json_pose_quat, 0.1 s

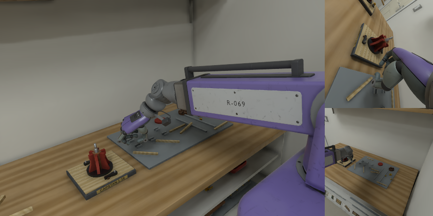R 638 104 73, 30 -9 -95, 35 93 2, 9, tips 18 28 104, 18 67 105, 7 36 87, -8 31 78, -18 32 71. Base. Camera -27 439 498, 76 -54 -37, -60 -79 -7
{"arm": {"position": [0.638, 0.104, 0.073], "rotation": [0.156, 0.179, 0.971, -0.020], "gripper": 0.009, "thumb": [0.018, 0.028, 0.104], "index": [0.018, 0.067, 0.105], "middle": [0.007, 0.036, 0.087], "ring": [-0.008, 0.031, 0.078], "little": [-0.018, 0.032, 0.071]}, "base": [0.000, 0.000, 0.000]}

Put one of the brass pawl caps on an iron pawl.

{"arm": {"position": [0.656, 0.035, 0.066], "rotation": [0.131, 0.286, 0.948, -0.037], "gripper": 0.007, "thumb": [0.018, 0.029, 0.104], "index": [0.018, 0.065, 0.105], "middle": [0.007, 0.036, 0.086], "ring": [-0.008, 0.031, 0.077], "little": [-0.017, 0.032, 0.070]}}
